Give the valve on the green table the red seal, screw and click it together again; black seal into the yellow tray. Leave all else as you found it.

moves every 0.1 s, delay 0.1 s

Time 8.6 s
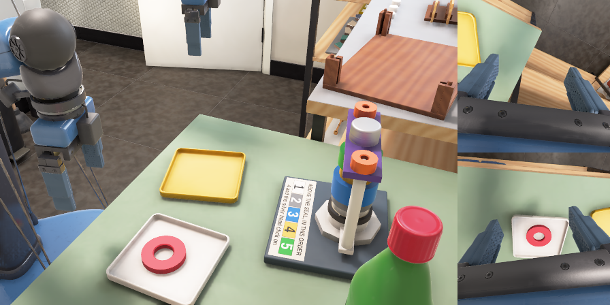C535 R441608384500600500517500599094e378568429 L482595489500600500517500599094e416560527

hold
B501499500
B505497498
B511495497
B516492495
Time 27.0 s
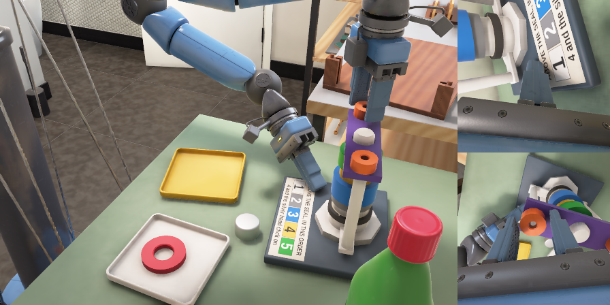C535 R553592409500600500523500403045e475533406 L541636413543554428472584547000e454571492

R503502499
R503502499500500500460
R503502499500500500460
R503502499500500500460
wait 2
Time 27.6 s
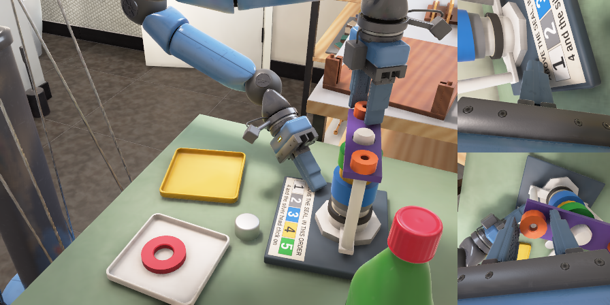C535 R554593409500600500523500403041e474533406 L541636413543554428472584547000e454571492

R502502498500500501466
R502502498500496501500
R503502498500477501500
R503502498500456501500
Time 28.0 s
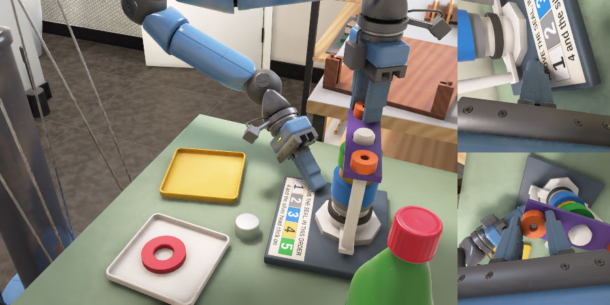C535 R554593409500600500530500405033e474533406 L541636413543554428472584547000e454571492

R503502498500447500500
R503502498500446500500
R503502498500446500500
R503502498500446500500
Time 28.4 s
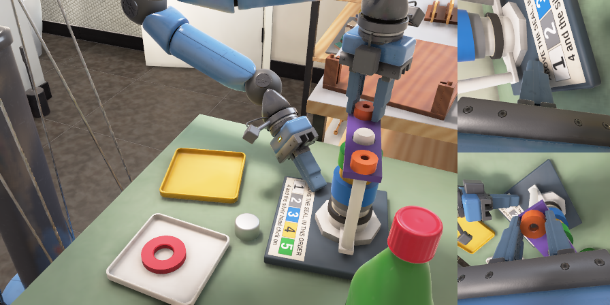C535 R554593409500600500589500455033e475532406 L541636413543554428472584547000e454571492

R503502498500445500500
R503502498500445500500
R503502498500446500500
R503502498500446500500
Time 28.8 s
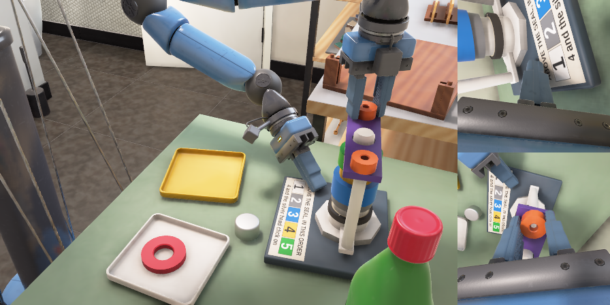C535 R554593409500600500593500536033e475532406 L541636413543554428473584547000e454571492

R503502498500445500500
R503502498500446500500
R503502498500446500500
R503502498500445500500
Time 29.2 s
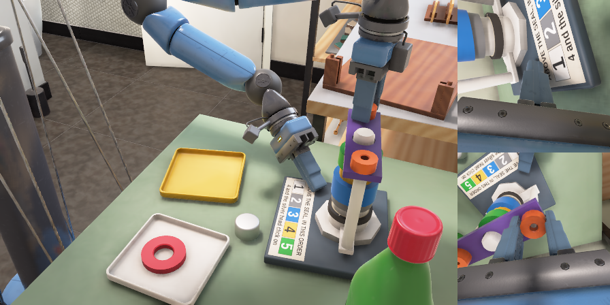C535 R554592409500600500536500593033e475532407 L541636413543554428473584547000e454571492

R503502498500445500500
R503502498501446500500
R503502498501446500500
R503502498501446500500
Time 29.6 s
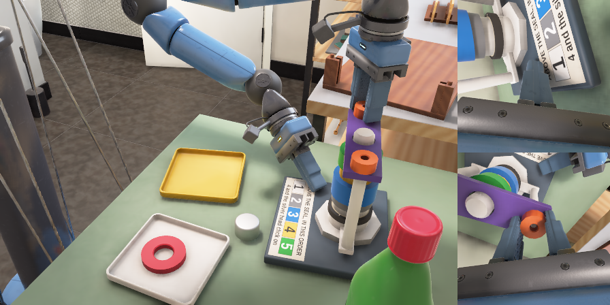C535 R554592409500600499454500589033e475532407 L541636413543554428473584547000e454571492

R503502498501446500500
R503502498501445500500
R503502498501445500500
R503502498501445500500
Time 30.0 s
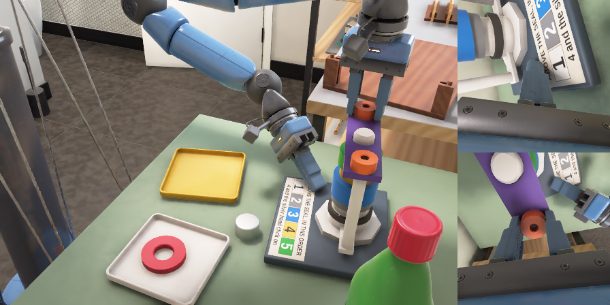C535 R554592409500600499403500526033e475533407 L541636413543554428473584547000e454571492

R503502498501446500500
R503502498501446500500
R503502498500445500500
R503502498500445501500
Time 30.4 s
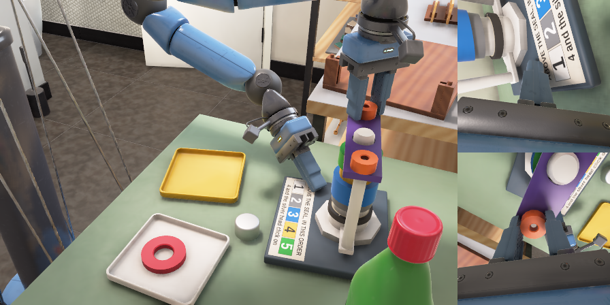C535 R554592409500600500416500445033e474533407 L541636413543554428473584547000e454571492

R503502498500446501500
R503502498500450501510
R503502498500469501507
R502502498500489501500
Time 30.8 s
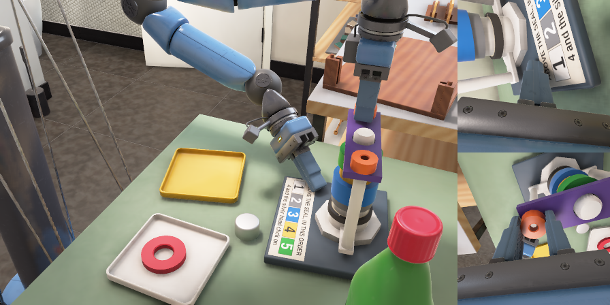C535 R554592409500600500477500403033e474533406 L541636413543554428473584547000e454571492

hold
hold
hold
hold
hold
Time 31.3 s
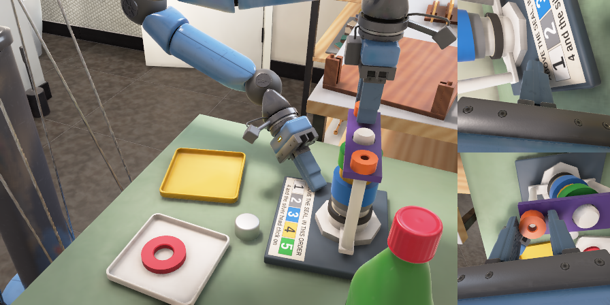C535 R553592408500600500481500402040e475532406 L541636413543554428472584547000e454571492

hold
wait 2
R503502500500523500500
R503502500500547500500
R502502499500554500500
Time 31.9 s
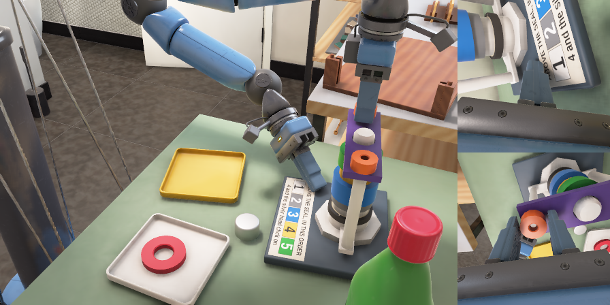C535 R554592409500600500448500414040e475533407 L541636413543554428472584547000e454571492

R502502498500554500500
R503502498500554500500
R503502499500554501500
R503502499501554501500
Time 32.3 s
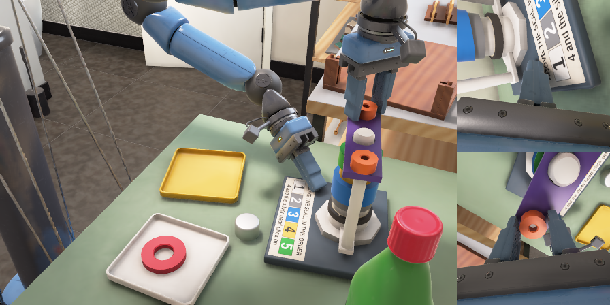C535 R553592409500600500404500470040e474533407 L541636413543554428472584547000e454571492

R503501499500555500500
R502502499500555500500
R502502500500554500500
R503502499500554501500
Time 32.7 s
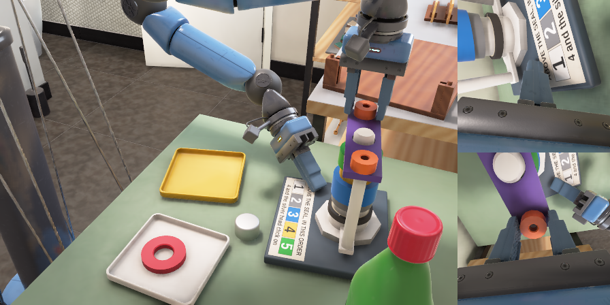C535 R553592409500600500414500551040e474533407 L541636413543554428472584547000e454571492

R503502499500554501500
R503502499500555500500
R502502499500555500500
R502502499501554500500
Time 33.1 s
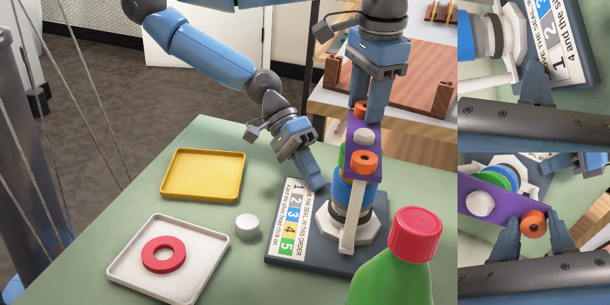C535 R553592409500600499491501600040e474533407 L541636413543554428472584547000e454571492

R503502499501554500500
R503502498500555501500
R503502498500555501500
R503502499500554500500
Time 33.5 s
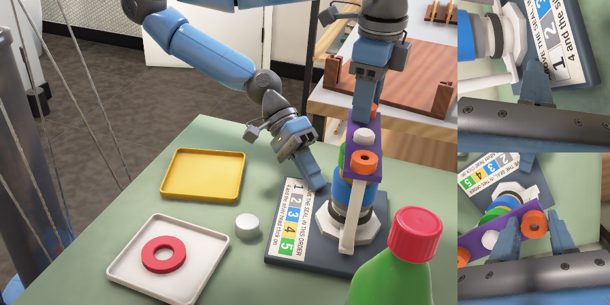C535 R554592409500600500568500573040e475533406 L541636413543554428472584547000e454571492

R502502499500554500500
R502502499500554500500
R503502499500550500500
R503502499500532500500
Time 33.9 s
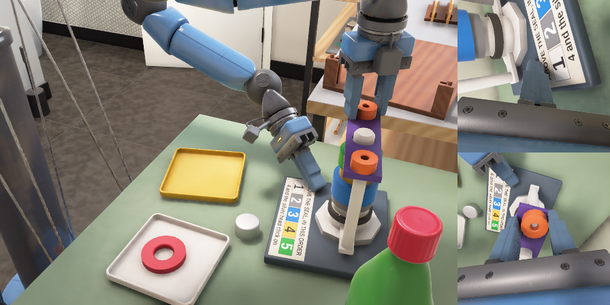C535 R553592409500600499600500501040e474533407 L541636413543554428472584547000e454571492

hold
hold
R503502499501500501460
hold
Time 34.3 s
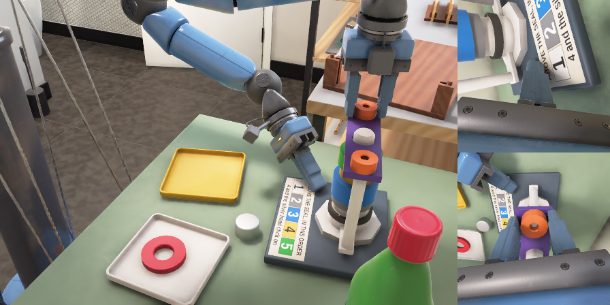C535 R553592409500600500600500491040e474533407 L541636413543554428472584547000e454571492

hold
hold
hold
R502502499
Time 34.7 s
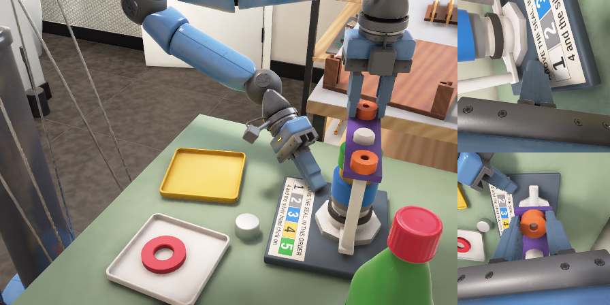C535 R554592409500600500600500491033e475533406 L541636413543554428472584547000e454571492

R502502499500496500500
R502502499500476500500
R502502499500456500500
R502502499500447500500
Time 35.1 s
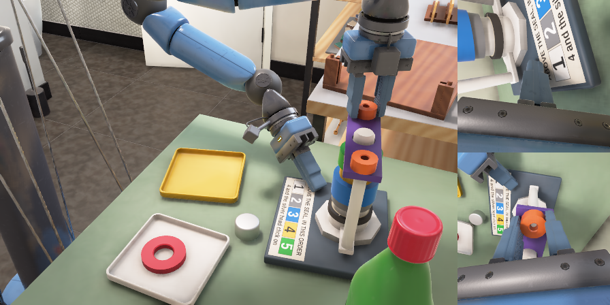C535 R554592409500600500597500526033e475533406 L541636413543554428472584547000e454571492

R502502499500445500500
R502502499500445500500
R502502499500446500500
R502502499500445500500
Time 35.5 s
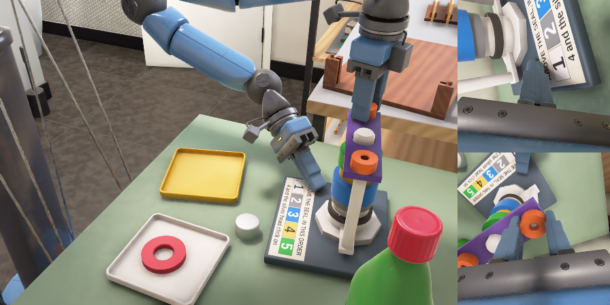C535 R554592409500600500546500589033e475532406 L541636413543554428472584547000e454571492

R502502499500445500500
R502502499500445500500
R502502499500445500500
R502502499500445500500
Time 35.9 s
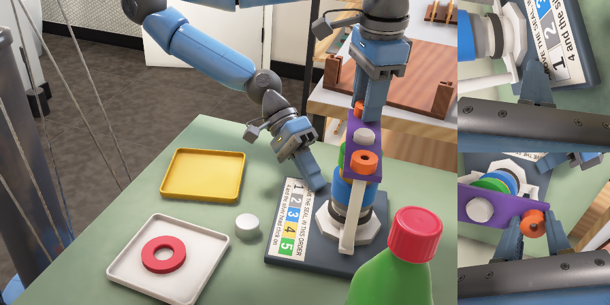C535 R554592409500600500474500597033e475532407 L541636413543554428472584547000e454571492

R502502499501445500500
R502502498501445500500
R502502498501445500500
R502502498501446500500
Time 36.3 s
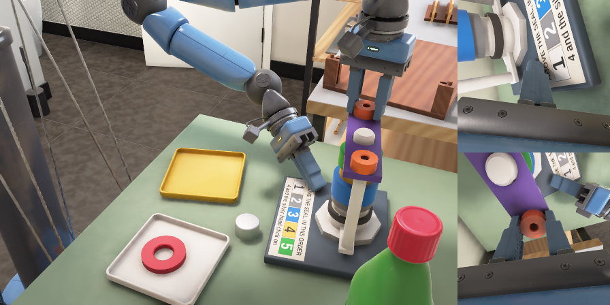C535 R554592409500600499411500545033e475532407 L541636413543554428473584547000e454571492

R502502498501446500500
R502502498501446500500
R502502498500445501500
R502502498500446501500
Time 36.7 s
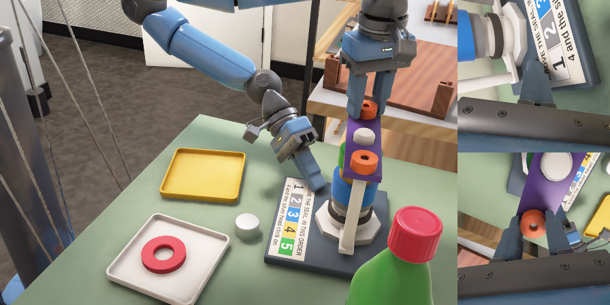C535 R554592409500600500411500454033e474533407 L541636413543554428473584547000e454571492

R502502498500446501500
R502502498500445501500
R502502498500449500510
R502502498500469500507
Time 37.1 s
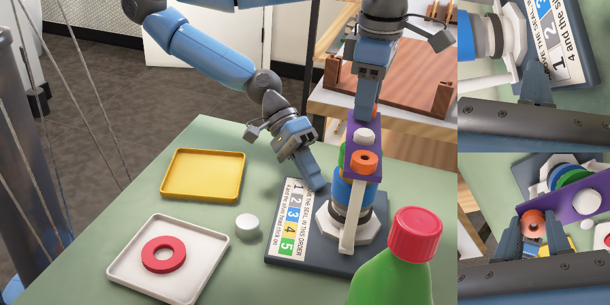C535 R554592409501600500472500404033e474533406 L541636413543554428472584547000e454571492

R502502499500490501500
hold
hold
hold
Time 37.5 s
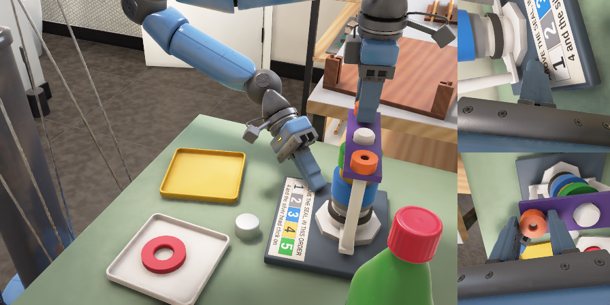C535 R553592409500600500481500402040e474533406 L541636413543554428473584547000e454571492

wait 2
R503502499500523500500
R503502498500546500500
R503502499500554501500
R503502499500554501500
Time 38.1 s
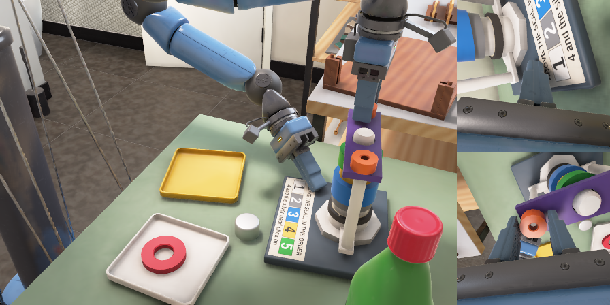C535 R553592409500600500440500420040e474533407 L541636413543554428473584547000e454571492

R503502499500554500500
R502502499500555500500
R502502499500555500500
R503502499500554500500
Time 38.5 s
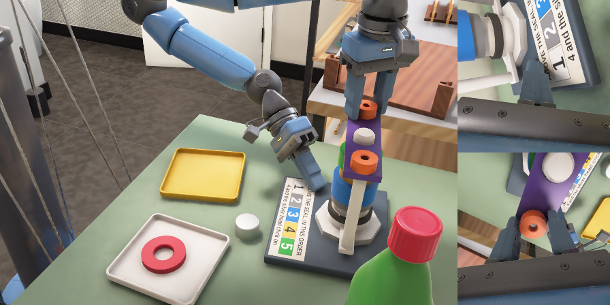C535 R553592409500600500400500491040e474533407 L541636413543554428473584547000e454571492

R503502499500554501500
R503502499501555501500
R503502499500554500500
R502502498500554500500
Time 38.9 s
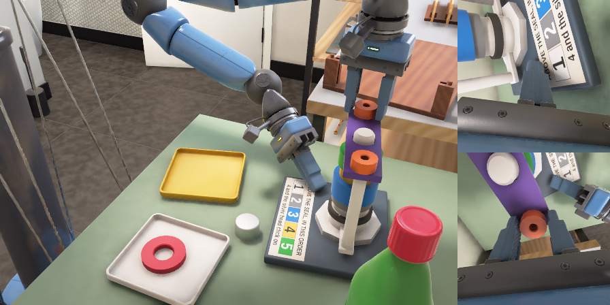C535 R554592409500600500427500568040e474533407 L541636413543554428472584547000e454571492

R502502499500554500500
R503502499500554501500
R503502499501554501500
R503501499500555500500
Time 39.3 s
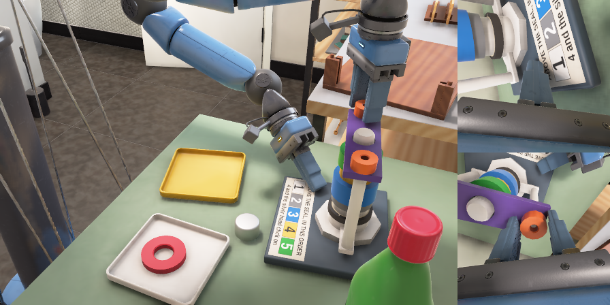C535 R554592409500600500501500600040e475532406 L541636413543554428472584547000e454571492

R502502499500555500500
R502502499500554500500
R503502498500554500500
R503502499500554500500
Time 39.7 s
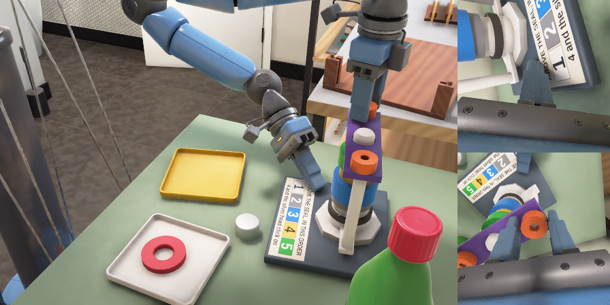C535 R553592409500600500568500573040e474533407 L541636413543554428473584547000e454571492

R503502499501555501500
R503502499501555501500
R503502499500554500500
R502502499500554500500
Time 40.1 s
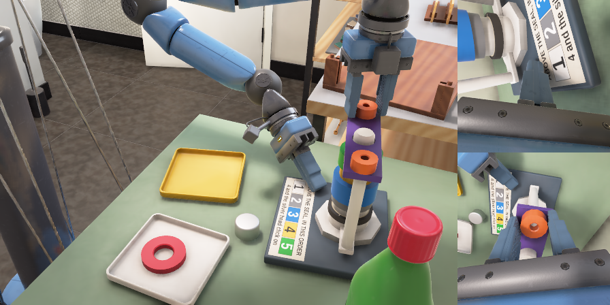C535 R554592409500600500599500488040e474533406 L541636413543554428472584547000e454571492

R502502499500554500500
R503502499500554501500
R503502499500554501500
R503502499500551500500
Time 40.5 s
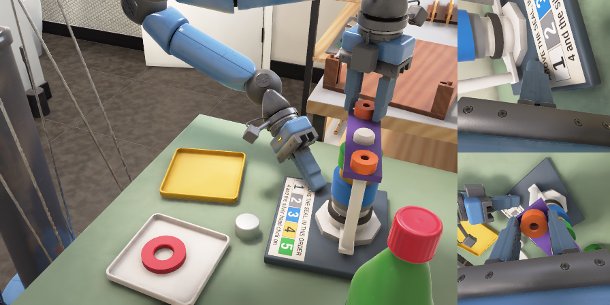C535 R553592409500600500558500418040e475532406 L541636413543554428472584547000e454571492

R502502499500531500500
R502502499500510500500
R503502499
R503502499500500501460
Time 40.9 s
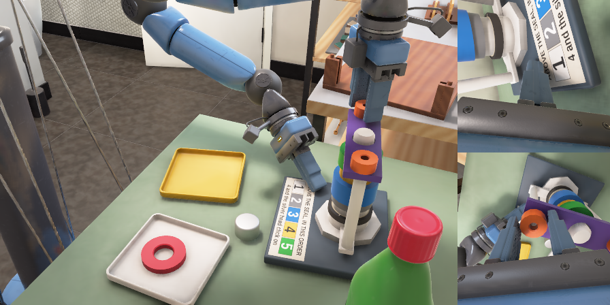C535 R553592409500600500523500403040e474533407 L541636413543554428473584547000e454571492

hold
hold
hold
hold
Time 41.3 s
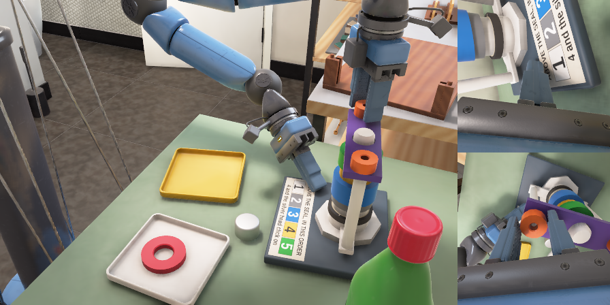C535 R553592409500600500523500403035e475533407 L541636413543554428472584547000e454571492

hold
R503502499500497500500
R503502499500479500500
R503502499500459500500
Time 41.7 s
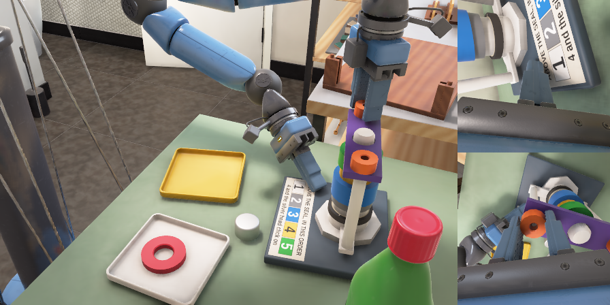C535 R553592409500600500529500404033e475533407 L541636413543554428473584547000e454571492

R503501499500451500500
R502501499500450500500
R502501499500449500500
R502501499500449500500
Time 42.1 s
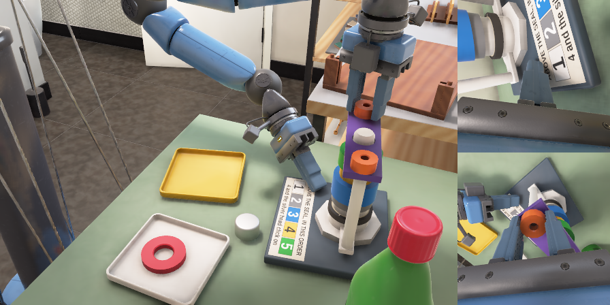C535 R554592409500600500586500449033e474533407 L541636413543554428472584547000e453571492

R502500499501449500500
R502500499501450500500
R502500499500450500500
R502500499500449500500
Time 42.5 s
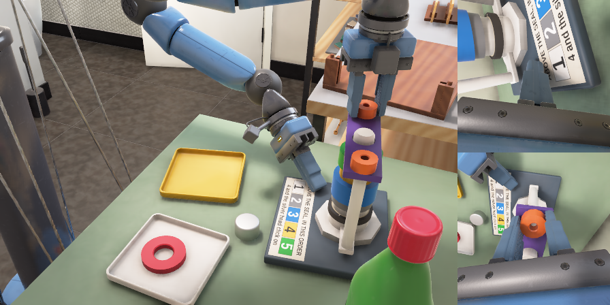C535 R554592409500600500597500524033e474533407 L541636413543554428472584547000e453571492

R502499499500449500500
R502499499500450500500
R502499499500450501500
R502499499500453501500
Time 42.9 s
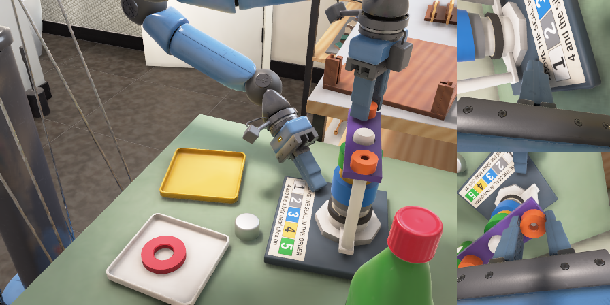C535 R554592409500600500552500585033e474533407 L541636413543554428472584547000e453571492

R501499499500471500500
R501499499500490500500
hold
hold
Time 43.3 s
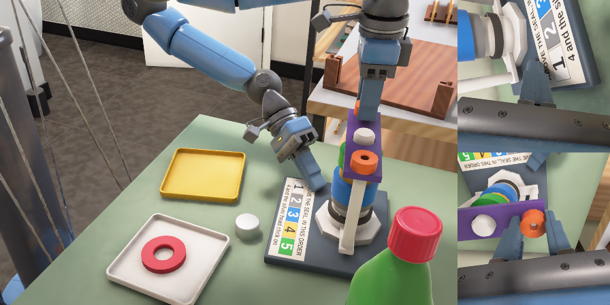C535 R554592409500600500518500598033e474533407 L541636413543554428472584547000e453571492

R501499499500479501500
R501499499500457501500
R501499499500450500500
R501499499500449501500
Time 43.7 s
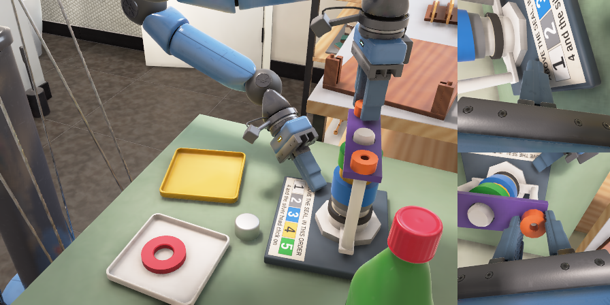C535 R554592409500600500486500599033e474533407 L541636413543554428472584547000e453571492

R501499499500449501500
R501499498500449500500
R501499498500449500500
R502499498500449500500
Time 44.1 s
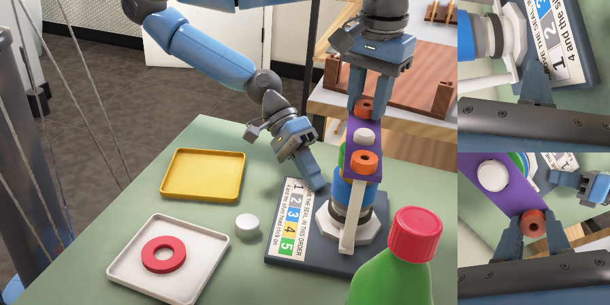C535 R554592409500600500415500552033e474533407 L541636413543554428472584547000e453571492

R502499498500449500500
R502499498500449500500
R502499498500449500500
R502499498500449500500
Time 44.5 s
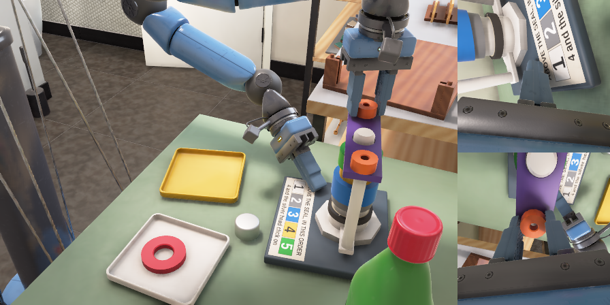C535 R554592409500600500401500486033e474533406 L541636413543554428472584547000e453571492

R502499498500449500500
R502499498500449500500
R502499498500449500500
R502499498500453500500
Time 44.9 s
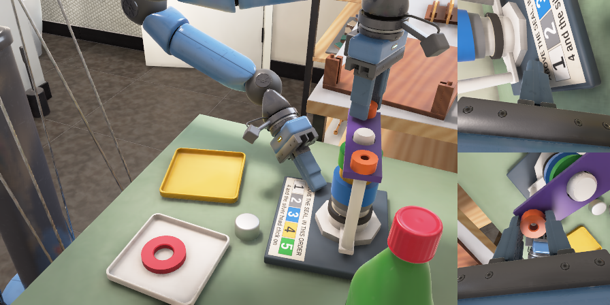C535 R554592409500600500448500414033e474533407 L541636413543554428472584547000e453571492

R502499498500471500500
hold
R503499499500499500500
hold
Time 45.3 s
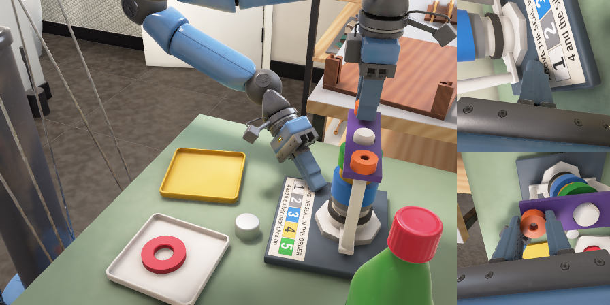C535 R553591409500600500481500402033e474533407 L541636413543554428472584547000e453571492

hold
R503500499
R502502499500500500510
R502502498500500500507
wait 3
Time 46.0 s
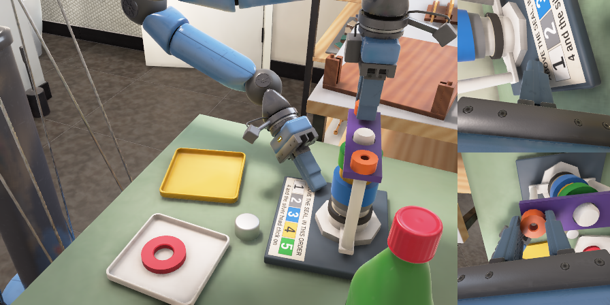C535 R553591409500600500481500402038e474533406 L541636413543554428473584547000e454571492

hold
R503503499500504500500
R503502500500522500500
R503502500500541500500
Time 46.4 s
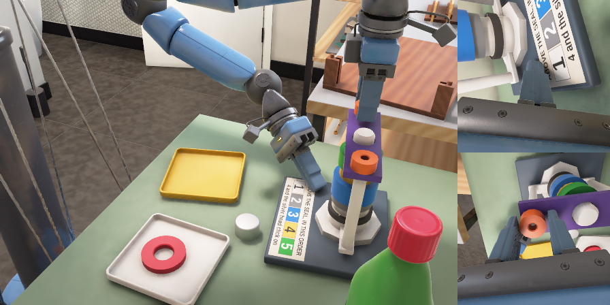C535 R553592408500600500474500403040e474533407 L541636413543554428472584547000e454571492

R503502499500549500500
R502502499501551501500
R502502499501551501500
R503502498500551500500
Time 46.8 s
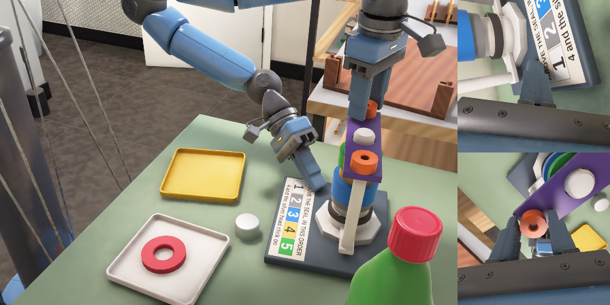C535 R553592409500600500421500439040e474533406 L541636413543554428473584547000e454571492

R503502499500551500500
R502502499500551501500
R502502499500551501500
R503502499500551500500
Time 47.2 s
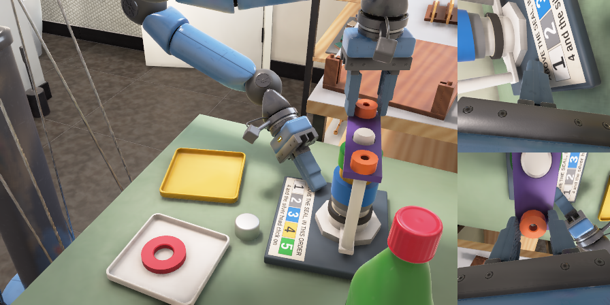C535 R553592409500600500401500513040e474533406 L541636413543554428473584547000e454571492

R503502499500551500500
R503502499500551501500
R503502499500551501500
R503502499500551500500
